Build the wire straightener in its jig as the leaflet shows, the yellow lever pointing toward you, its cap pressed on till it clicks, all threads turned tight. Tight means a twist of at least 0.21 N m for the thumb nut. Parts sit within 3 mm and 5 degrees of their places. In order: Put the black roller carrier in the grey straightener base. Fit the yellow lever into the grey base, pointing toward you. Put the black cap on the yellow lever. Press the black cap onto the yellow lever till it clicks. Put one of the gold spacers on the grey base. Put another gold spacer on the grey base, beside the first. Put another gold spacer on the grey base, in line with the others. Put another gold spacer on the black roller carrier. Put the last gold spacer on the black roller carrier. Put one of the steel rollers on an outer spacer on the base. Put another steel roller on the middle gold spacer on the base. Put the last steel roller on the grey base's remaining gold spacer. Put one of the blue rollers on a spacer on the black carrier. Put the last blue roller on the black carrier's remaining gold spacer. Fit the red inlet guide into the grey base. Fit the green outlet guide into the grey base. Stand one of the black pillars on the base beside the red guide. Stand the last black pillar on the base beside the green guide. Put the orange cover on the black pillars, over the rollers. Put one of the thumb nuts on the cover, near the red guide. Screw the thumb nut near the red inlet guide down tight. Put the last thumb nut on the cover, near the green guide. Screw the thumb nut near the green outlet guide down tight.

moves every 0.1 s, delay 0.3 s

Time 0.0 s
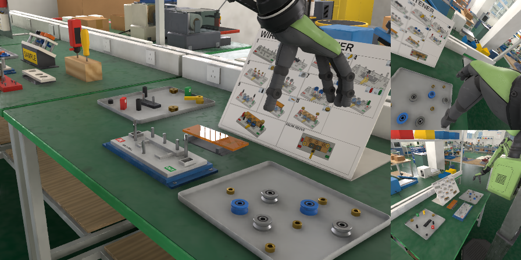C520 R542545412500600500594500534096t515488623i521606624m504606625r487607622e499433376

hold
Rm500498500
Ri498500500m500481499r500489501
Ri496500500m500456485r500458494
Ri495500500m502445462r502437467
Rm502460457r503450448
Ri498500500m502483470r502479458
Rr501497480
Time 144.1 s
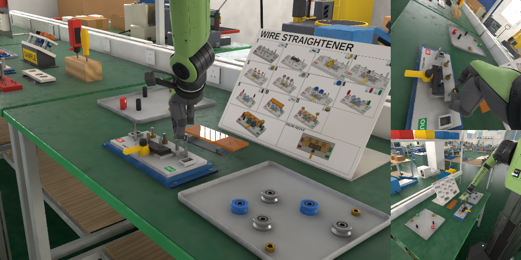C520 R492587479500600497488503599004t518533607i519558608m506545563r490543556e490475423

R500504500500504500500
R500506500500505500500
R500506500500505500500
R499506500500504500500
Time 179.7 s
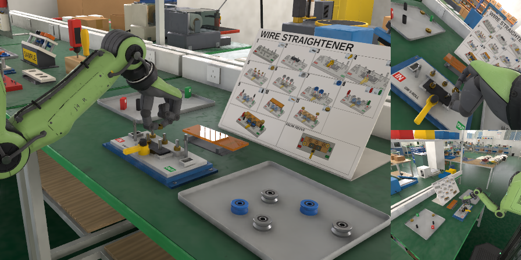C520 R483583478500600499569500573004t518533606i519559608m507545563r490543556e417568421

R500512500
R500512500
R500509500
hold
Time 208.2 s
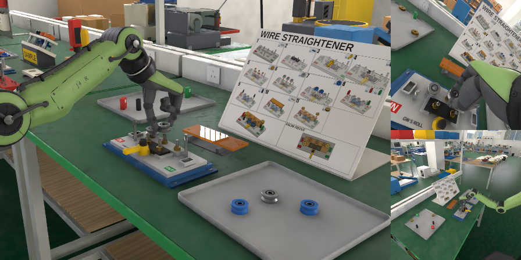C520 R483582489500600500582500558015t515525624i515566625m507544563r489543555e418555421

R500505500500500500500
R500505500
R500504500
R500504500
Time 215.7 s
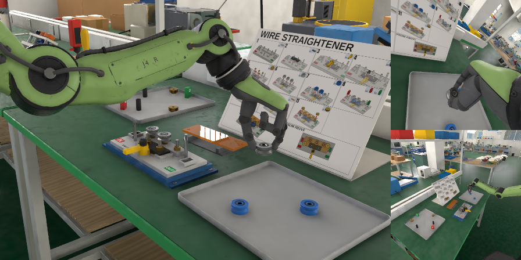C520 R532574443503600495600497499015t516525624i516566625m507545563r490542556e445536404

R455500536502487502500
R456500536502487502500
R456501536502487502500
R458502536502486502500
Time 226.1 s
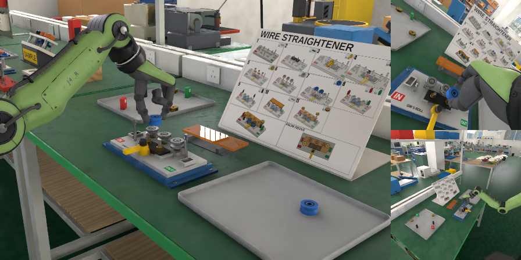C520 R478576484500600500583500556015t515525624i515566625m507545563r489543556e417557416

hold
R500502500
hold
hold
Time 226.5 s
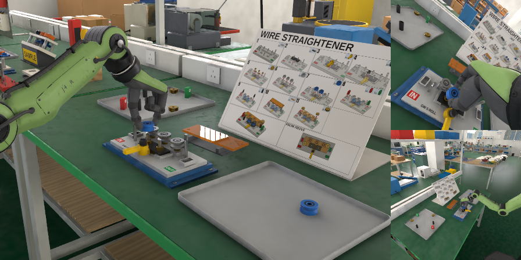C520 R474582489500600499577501563015t515525624i515566625m507545563r489543556e413558420

R500500500
R500502501500499499500
R500504501t503517495r500501500
R500505501
R500505500
R500505500
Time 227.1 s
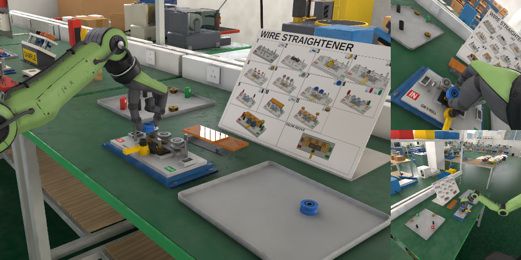C520 R474582489500600500577500564015t515525624i515566625m507545563r489543556e412558419

R500505500
R500505500
R500506500
R500505500
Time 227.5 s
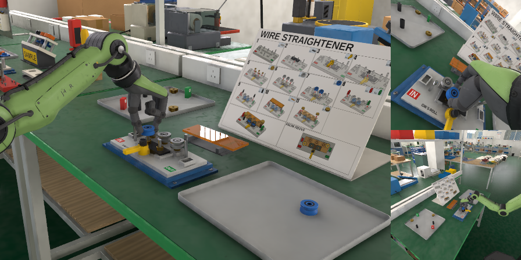C520 R474584489500600500577500564015t516525624i515566625m507545563r489543556e412559419

R499504500
R499504500
R500504500500500500500
hold
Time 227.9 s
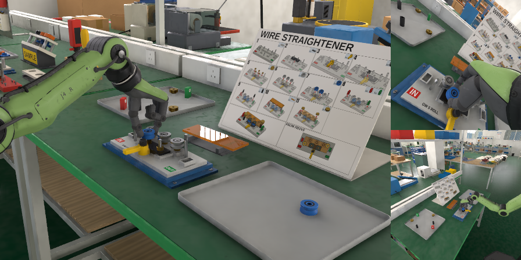C520 R475587489500600500577500564015t516525624i515566625m507545563r489543556e412559419

hold
hold
R500499500t501512497i502489497
R500498500t500504499i500497499
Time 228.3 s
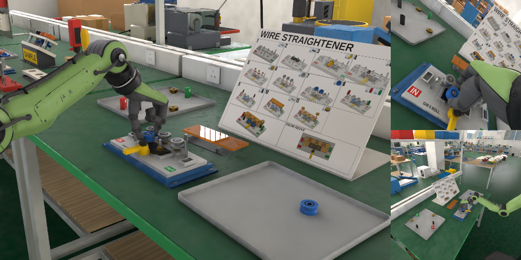C520 R474588489500600500577500564015t516525624i515566625m507545563r489543556e411559418

Rt500499500i500501500
Rt500498500i500502500
Rt500497500i500503500
Rt500497500
hold
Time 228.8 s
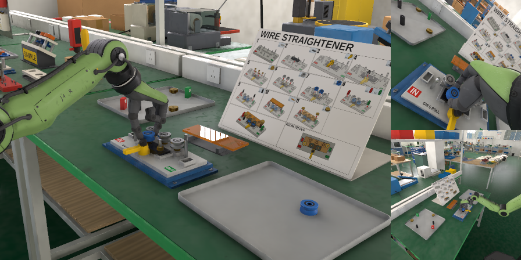C520 R474588489500600500577500564016t516524624i515567625m507545563r489543556e411559418

Rt500499500i500502500m500499505r500498504
R500492500500501500500i500502500m500500506r501497506
R500479500500502501500m500500506r501497507
R506469495501505501500m500500506r500499505
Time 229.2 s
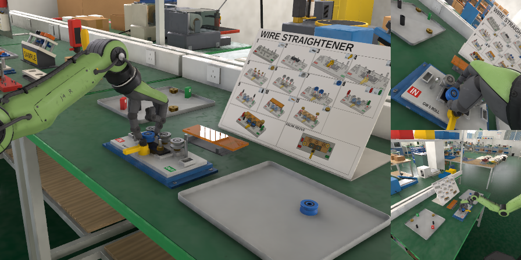C520 R474588489500600500577500564022t516521624i515571625m507545563r489543556e411559418

R515465488501509500500t499500500r500500504
R526473478500512500500m500499503
R535486471499515499500
R540497467498516499500
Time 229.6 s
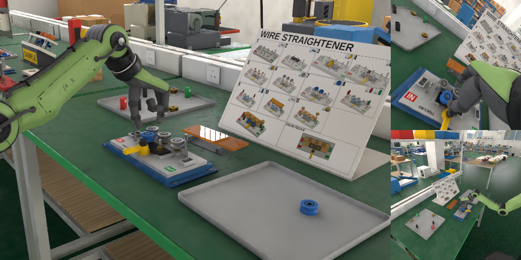C520 R476579488500600501580500560023t516521624i515572625m507544572r490540564e413558419

R542500467498516499500
R543500467499516499500
R543500468499516498500m499500501
R543499468499515498500
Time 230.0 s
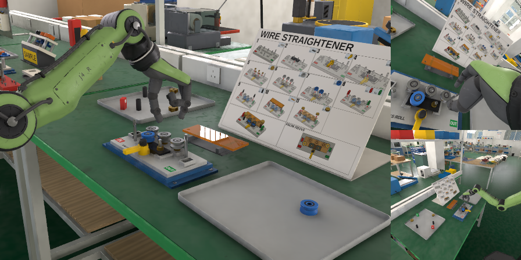C520 R490573475501600499591500542022t515520624i515572625m507543574r490540566e423554414

R542500467499514499500
R542499467499514499500
R542499466499514499500
R540503465500513499500
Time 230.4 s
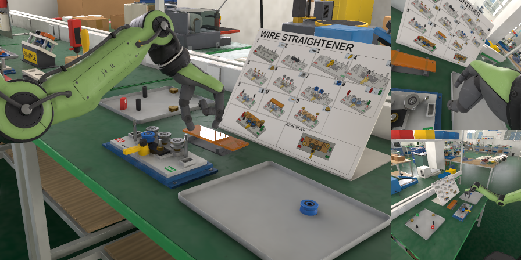C520 R508573462502600498598499520022t515520624i515573625m506543574r490540566e433549408

R537509464500513499500
R527518469501511500500
R515527479502508500500
R505530488502505501500
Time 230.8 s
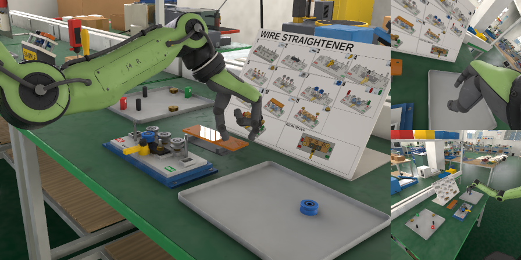C520 R525575448502600496600498501022t515520624i515573625m506543574r490540566e441541404

R501525494502503501500
R499514499
R499506500
hold
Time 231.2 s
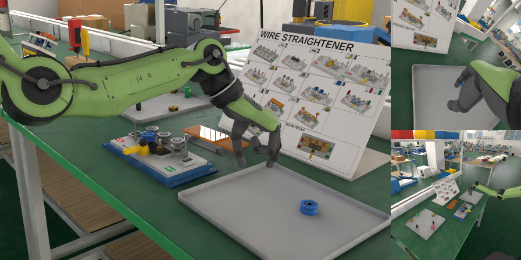C520 R530585440500600499599500490022t515520624i515573625m506543574r490540566e443539402

hold
hold
B505500495
B518500482
R500501500500501500500 B534499465
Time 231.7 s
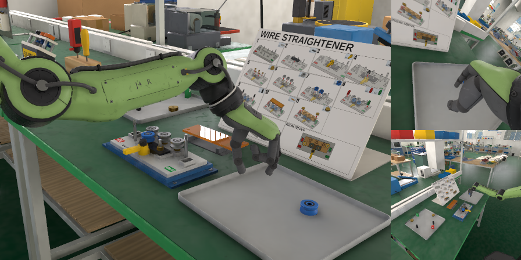C520 R530588440500600500599500489022t515520624i515573625m506543574r490540566e443540403

R502503501 B546498451
R503503501 B550497447
B545498454
B532499468
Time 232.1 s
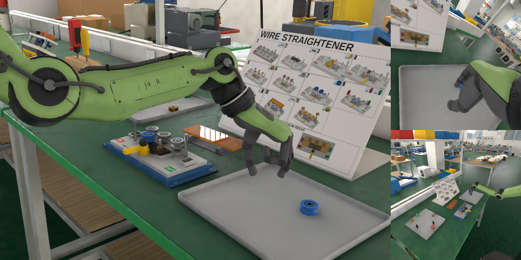C520 R538587434500600500598500482022t515520624i515573625m506543574r490540566e447540403

B515499485
R497497500
hold
hold
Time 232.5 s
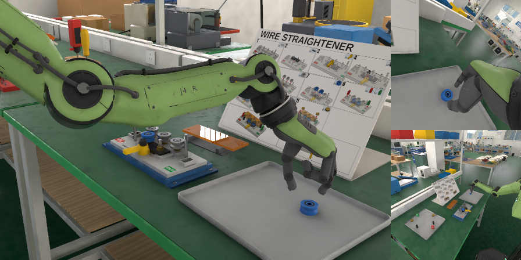C520 R552588422500600500596500471022t515520624i515573625m506543574r490540566e458540401

R501501501
hold
hold
hold
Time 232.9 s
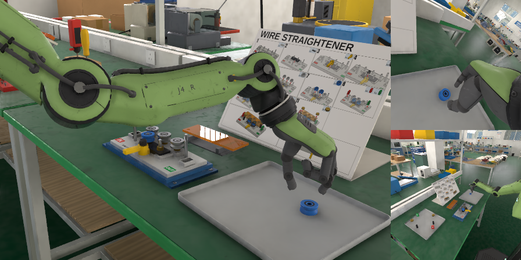C520 R551587422500600500596500471022t515520624i515573625m506543574r490540566e458540401

hold
hold
R503511503500497500500t500497500i500504500 B500500500
R506521505500494500500
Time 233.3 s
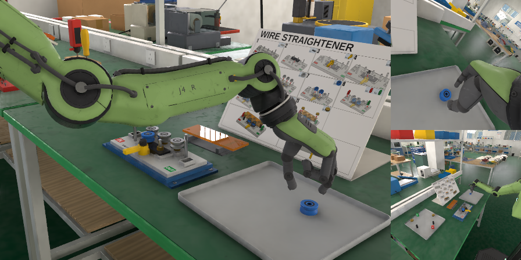C520 R551587422500600500596500471022t515520624i515573625m506543574r490540566e458540401

R505524504500494500500
R503519502500496499500
R500511500
hold
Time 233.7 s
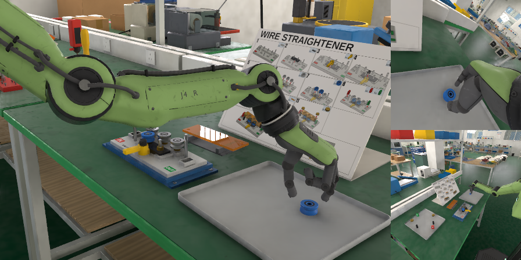C520 R552592423500600500597500475026t515519624i515576625m506543574r490540566e459539403

hold
hold
Rt500504501i499496500
Rt500505501
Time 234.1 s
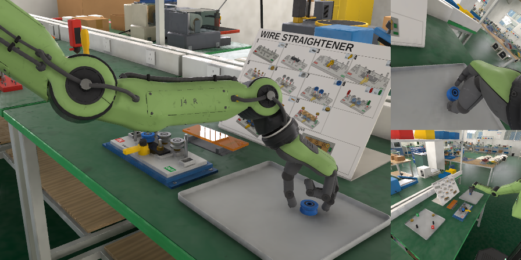C520 R553597423501600500598499478027t515518624i515577625m506543574r490540566e459539405

R500500500i500495500
Rt500505500i500495500
Rt500505500i500495500
Rt500505500i500495500
Rt500505500i500495500
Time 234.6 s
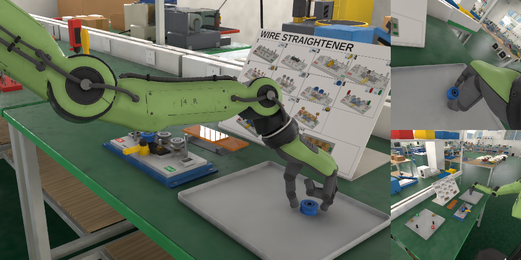C520 R553597423501600500598499478022t515521625i515574625m506543574r490540566e459539404

Rt500504499i500496499m500501500
Rt501510497i501490497m500500498r500500498
Rt501517495i502484495m501500497r500500497
Ri502483495m500500497
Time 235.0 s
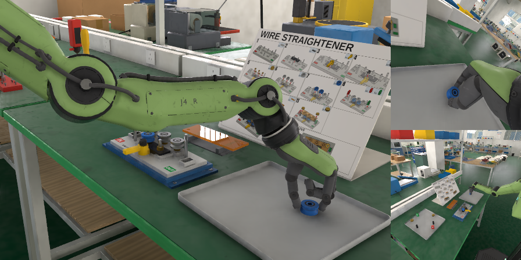C520 R553597423501600500598499478015t515526625i515569626m506543574r490540566e459539405

Rt501517495m500500497r500500497
Rt502517495m500500497r500500497
Rm500500497
Rm500500497r500501497
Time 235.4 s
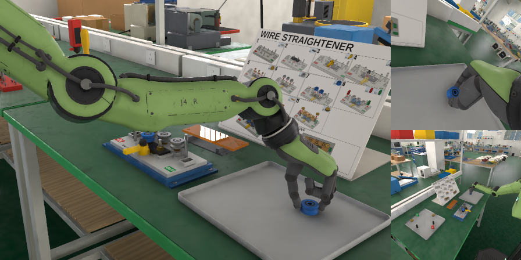C520 R553597423501600500598499478014t515527624i515568625m506543571r490540563e459539405

R500498501
R500487501499500500500t501517495m500500497r500501497
R500473502497499500500
R500461506496497499500
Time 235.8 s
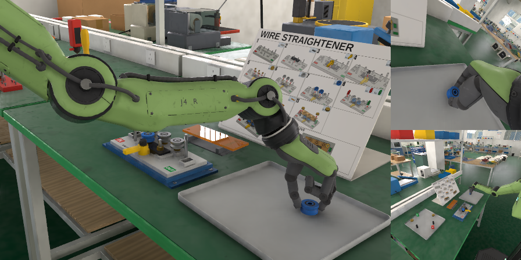C520 R553597423501600500598499478013t515527624i515568625m506543568r490541560e459539405

R498454512496494499500m500501498r500501499
R491456520497493499500
R482463526497491499500
R470479529498490500500
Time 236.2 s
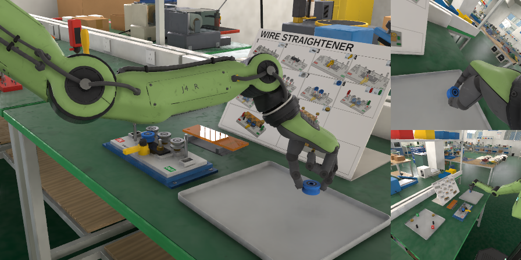C520 R553585425501600496598498481013t515527624i515568625m506543565r490542557e459539403

R462491531499490500500
R457499531500489501500
R455501530500489501500
R454502530501488501500
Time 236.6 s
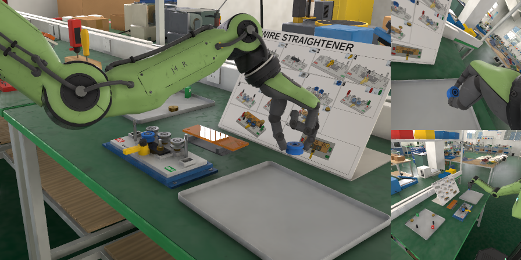C520 R546572434503600493600496493014t515527624i515568625m506544563r490543556e457541404

R454502530501488501500
R455501530501487502500
R455501529501487502500
R454501530501486502500t500517495i503483495m500501499
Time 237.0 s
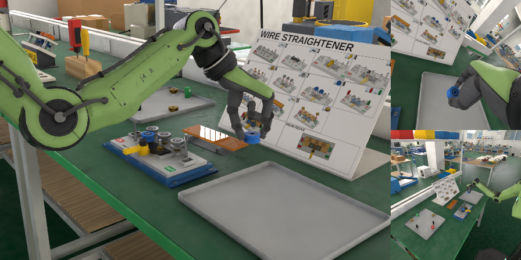C520 R528572447504600494600496509014t515527624i515568625m506544563r490543556e447550404

R454501530502485502500
R454500529502485503500
R454500529502485503500
R455501530502484503500
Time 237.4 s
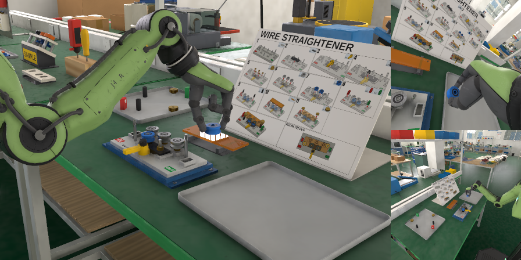C520 R510572459504600496596498528014t515527624i515568625m506545563r490543556e437558408

R458505529502484502500
R467513523502487501500
R477522516501490501500
R488524509500494501500
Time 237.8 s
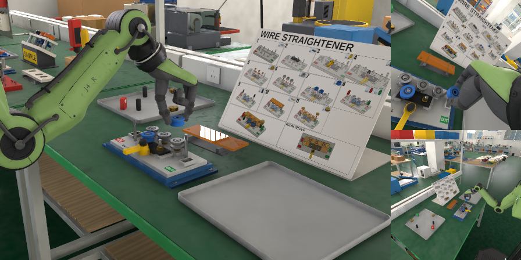C520 R489572472501600500586500551014t514528624i515568625m506545562r490543556e425563416

R495520504499496500500
R499511502
R500503501
hold
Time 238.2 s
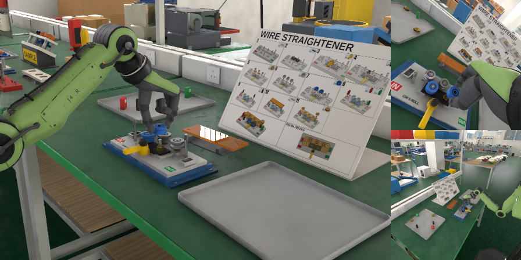C520 R481580478500600500579500561014t514528624i515568625m506545562r490543556e415565420

hold
R500501500
R501502501
R501504502501500499500
R501504502
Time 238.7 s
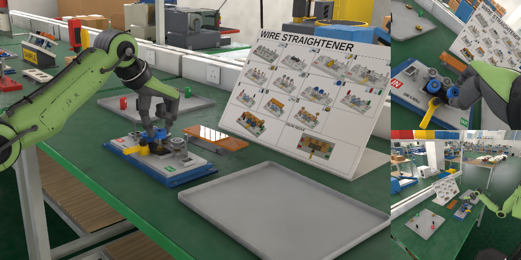C520 R481582478500600500578500562014t514528624i515568625m506545562r490543556e414566419

R500505500500500500500
R500505500
R500505500
R500505500
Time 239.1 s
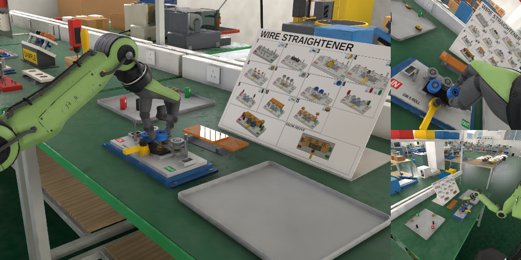C520 R482584479501600501578499562014t514528624i515568625m506545562r490543556e413566419

R500505500
R500505500
R500505500
R500505500
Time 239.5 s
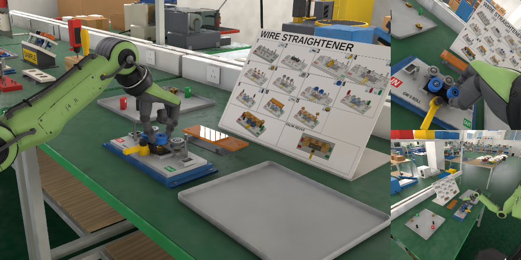C520 R482586479501600500578499562014t514527624i515568625m506545562r490543556e413566419

R500504500t502517495
hold
hold
hold
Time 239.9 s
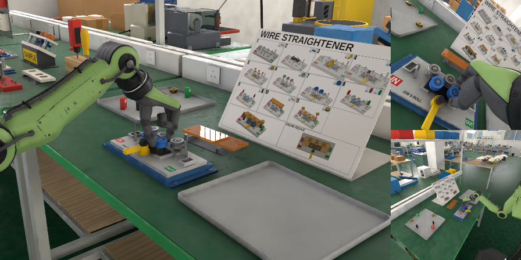C520 R482588479501600500578499562014t514527624i515568625m506545562r490543556e412566418

R500499500t501509498i501491498
Rt499500500i500499500
R500498500t500499500i500502500
Rt500498500i500503500
Rt500497500i500503500
hold
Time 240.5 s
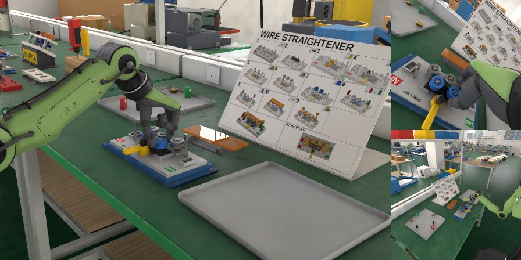C520 R482588479501600500578499562016t514526624i515569625m506545562r490543556e412566418

Rt500497500i501500500m500499503r500499502
R500492501i500499500m500499506r500499505
R501479502t501498500i499500500r500498506
R506473514500498500500i500501500m500500506r500499506
R514477531500495501500i500501500m500500506r500499505
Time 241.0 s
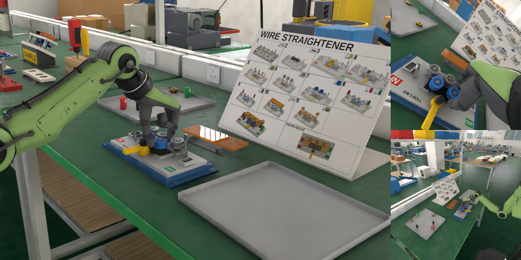C520 R482588479501600500578499562021t514523624i515572625m506545562r490543556e412566418

R521486545500493501500
R524494550500493501500m500500503
R523500548500493500500
R520504543501494498500
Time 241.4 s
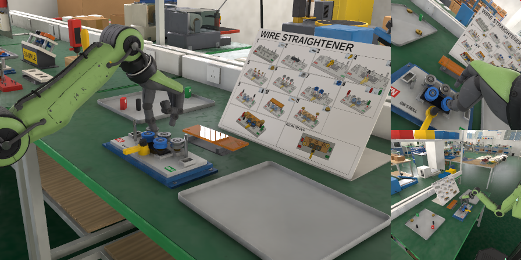C520 R485579485500600500576500565022t515521624i515573625m506544571r490540564e418563426

R513509531501495498500
R506515516500497499500
R501514504
R500507500500500500500
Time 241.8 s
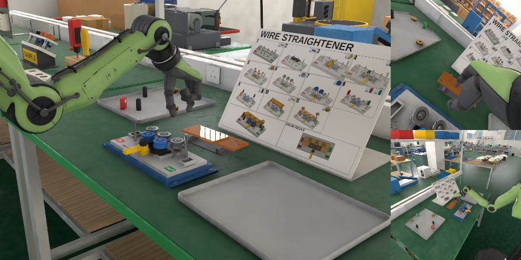C520 R494578502499600500570501571022t515521624i515573625m506544574r490540566e428554440

hold
hold
hold
B501500504
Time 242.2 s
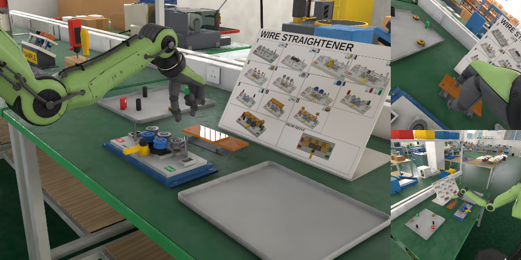C520 R496583508500600499567500574022t515521624i515573625m506544574r490540566e429552442

B502500516
B505500532
R499500502 B507500547
B509500559
R499500502 B510501569
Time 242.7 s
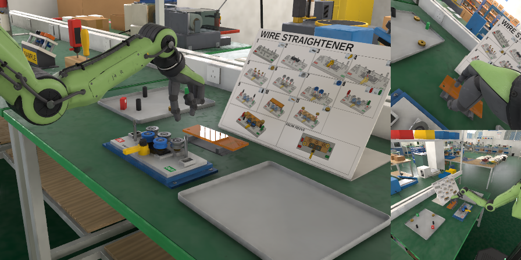C520 R495583510500600500566500575022t515521624i515573625m506544574r490540566e429552443

B511501574
B511501575
B511501572
R500500500 B510501566
